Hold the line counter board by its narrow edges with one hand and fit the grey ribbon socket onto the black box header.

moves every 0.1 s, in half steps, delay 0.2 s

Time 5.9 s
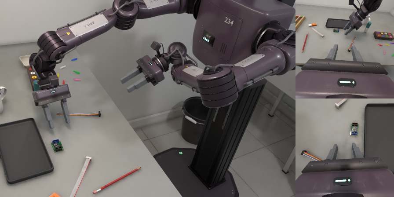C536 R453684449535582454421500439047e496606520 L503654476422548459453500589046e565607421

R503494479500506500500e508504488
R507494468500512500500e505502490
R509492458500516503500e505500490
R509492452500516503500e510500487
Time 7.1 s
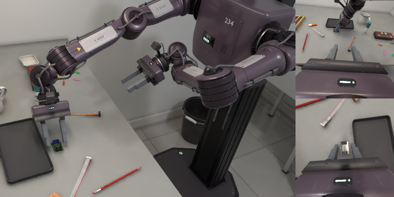C536 R455686429527582450412500452042e504611511 L503654476422548459454500589046e565608421

Re497504505
hold
hold
hold
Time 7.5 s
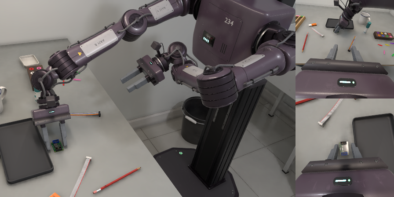C536 R455689429527582449412500452042e504612512 L503654476422548459454500589046e565608421

R507498505500500500494
hold
hold
hold
R505498503501500502494
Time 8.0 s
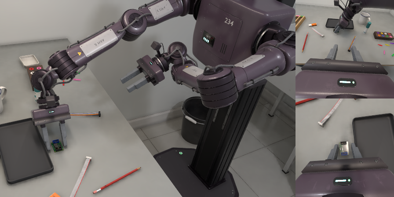C536 R455689429528582449412500452039e504612512 L503654476422548459454500589046e565608421

hold
R507498505500500500494
hold
hold
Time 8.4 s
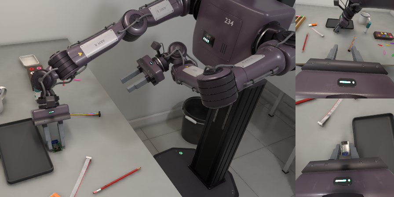C536 R455689429527582450412500452030e504613511 L503654476422548459454500589046e565608421

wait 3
R505490506500506500500
R505482509500512500500
R506480510500526500500
R510484515500538500500
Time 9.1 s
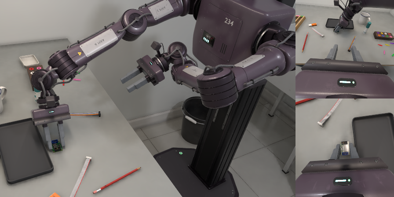C536 R455688429526582449411500455029e501609514 L503654476422548459454500589046e565608421

R510482518500544500500
R506484519500554500500
R506490519500566500500
R507494520500574500500
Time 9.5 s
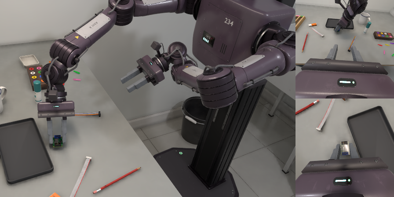C536 R456685431513582444402500478029e492605529 L503654476422548459454500589046e565608421

R505498522500576500500
R504504523501574502500
R505508522501570502500
R504514517501558502500
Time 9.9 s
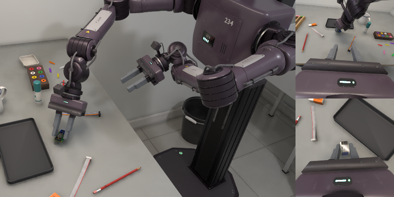C536 R456684437479582447408501538029e488610545 L503654476422548459454500589046e565608421

R503520513500542500500
R502516509500524500500
R503510503
R503504500
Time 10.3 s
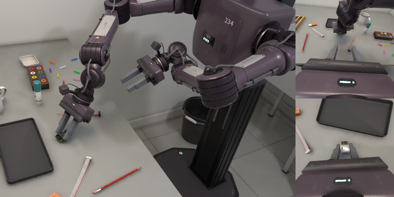C536 R456687440461582458427500569029e489613543 L503654476422548459454500589046e565608421

R503500500501500502513
hold
R503498500
hold
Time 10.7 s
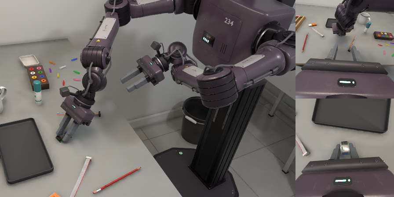C536 R456689440459582460430500572029e489614542 L503654476422548459453500589046e565608421

hold
hold
hold
hold
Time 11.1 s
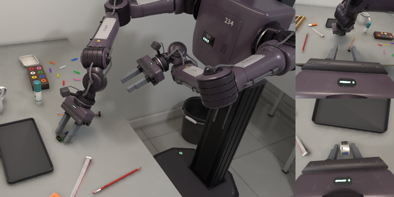C536 R456689440459582460430500572042e489614542 L503654476422548459454500589046e565608421

hold
hold
R504496502
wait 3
R503486500 L495504494
R504472499500498500500 L483512486500498500500
R513452491507490496500 L462522472500494500500
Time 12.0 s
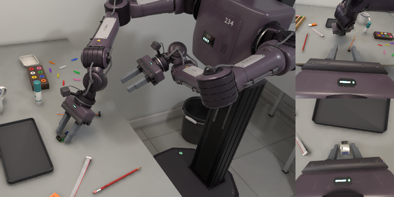C536 R457688440459582460430500572042e489613542 L503654476422548459454500589046e565609420

R526440481518482493500 L446532462500490500500
R544448462525474492500 L440540454500488500500
R556470452526470491500 L443540454500488500500
R539486466518480493500e526508438 L467524471500492500500
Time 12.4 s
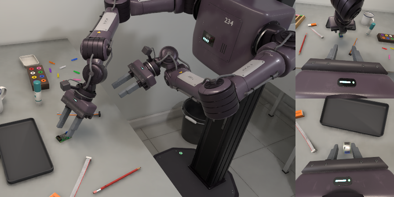C536 R460678437465586464423496564042e490607534 L493660469425548455449500586046e570622420

R515494490e518538474 L492506491
Re512548495 L501498504
R501498504e513546497
R503498500500500500500e516546494
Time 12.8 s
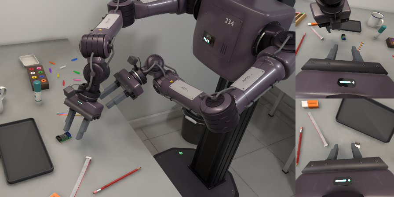C536 R467676431473591469416493554042e493609527 L487664463428549451444500583046e572628421

Re519546492
R503500500e520544493
Re522542492
Re523540490
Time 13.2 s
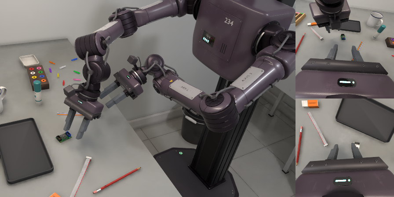C536 R467676432473591469416494554042e496619527 L487665464427549451445500583046e572628421

Re525538489
Re526536488
Re529536488
Re531536490
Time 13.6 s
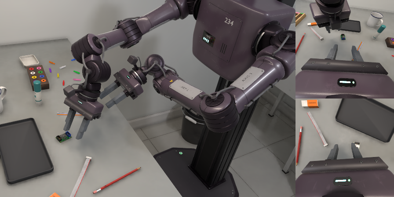C536 R467676432473591469416494554042e503631524 L487664464427549451445500583046e572628421

R503498500500500500494e531532487
R523498483507488496500e525502465 L482512489500494500500
R549498458518474490500e518456435 L454530468500488500500
R561502445522466486500e512420419 L443544454500484500500
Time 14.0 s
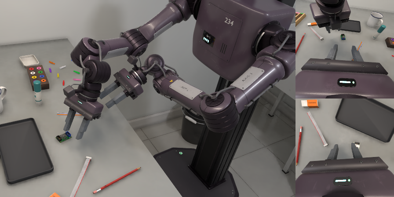C536 R467676432474591469416494554042e508637523 L487665464427549451445500583046e572628421

R561508448524462485500e516406420 L441548450500484500500
R547514465520466486500 L441546456500486500500e511556556
R531520484514472488500 L445544460500488500500
R516520500508484491500 L454540468500492500500
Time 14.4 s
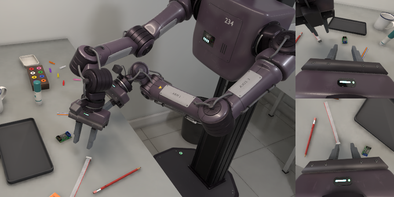C536 R478677421489597480405496531036e513623507 L475673455433549444436500577046e574639429

R505512503502494496497 L465530475500496500500
R503506503500498500497 L477520483500498500500
R504502505500500500497 L489510491
R504498505500500500497
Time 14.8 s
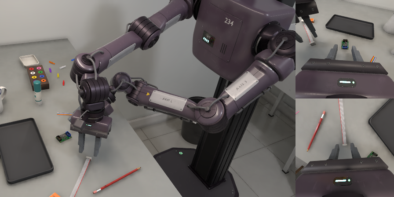C536 R482681419498599486402500518036e515613501 L464682447437549439431501572046e574645439

hold
L501498502
hold
hold
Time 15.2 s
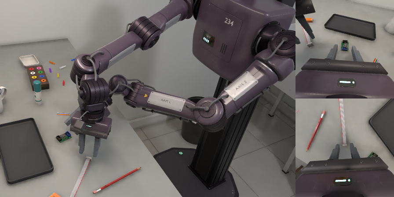C536 R482682419498599486401500517033e515613501 L462683446438549439430500572046e573646440

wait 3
R505496506
hold
R504498507
hold
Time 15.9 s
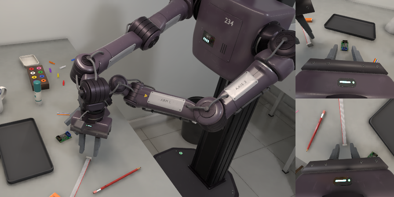C536 R482682419498599486402500517033e515613501 L462683446438549439430500572046e573646440

hold
R505504503 L497502497
R505510503 L495506494500498503500
R504518505 L492512491
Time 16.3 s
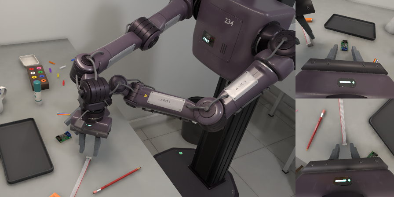C536 R482682419498599486402500517033e515614501 L462684445438549439430500572046e573646441

R502522506498500501494 L492516491498500501495
R502520506 L492514494
R504514505500500500500 L496512498
L500506500
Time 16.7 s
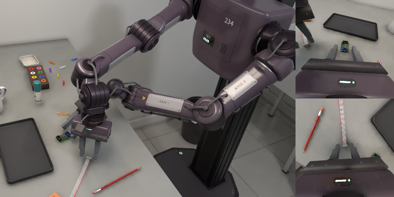C536 R482687420497599485402500517031e515617502 L460687443437548439430500571046e573646443

R504500502 L502502499
hold
R504498505500500500493 L503498500500500500493
hold
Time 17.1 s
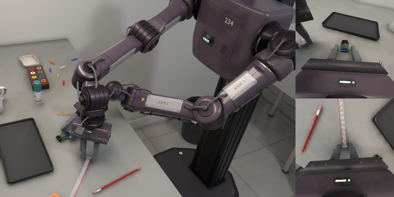C536 R482688420498599486401500517027e516616502 L459688443437548439430500571041e573646443

R504498505500500500493 L503498500500500500493
hold
R503498503500500500493 L501498502500500500493
hold
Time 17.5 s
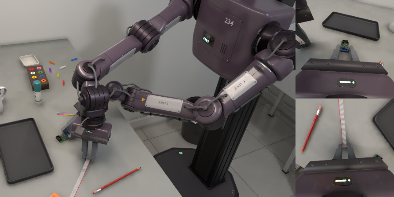C536 R482688420498599486401500517017e516616501 L459688443437548439430500571030e573647443

L501498502500500500493
R504498505
hold
L503498500
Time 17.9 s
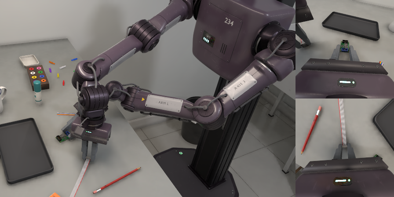C536 R482688419498599486401500517016e516616501 L459688443437548439430500571029e573647443

hold
R503492503497500503500
R503480503494500502500
R501458502487500503500
R500432500477502504500
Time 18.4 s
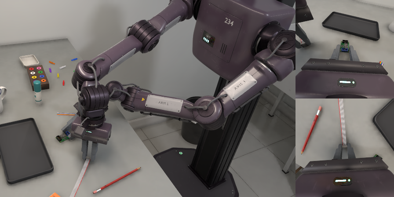C536 R482688419497599485401500517016e515617502 L459688443437548439430500571029e573647443

R493416504473506505500
R478410508474514507500
R459426517480524507500
R441456530487534506500e485514526
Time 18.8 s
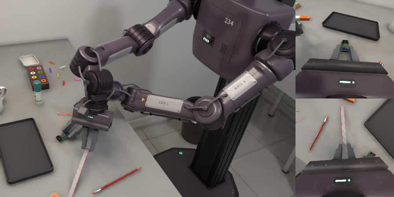C536 R480672420492594468402499521016e510626511 L459688443437548439430500571029e573647443

R426478537495542504500e487506522
R420492542501546502500
R426506545506546498500
R437524546511542491500
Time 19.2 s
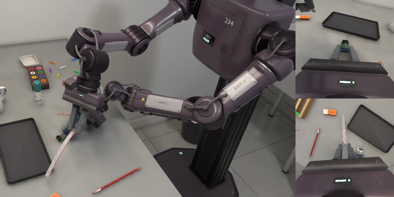C536 R466664426480591465412498547016e507627516 L459688443437548439430500571029e573646443

R457542542509532489500
R483560538505522493500
R503564531502512496500
R513554521
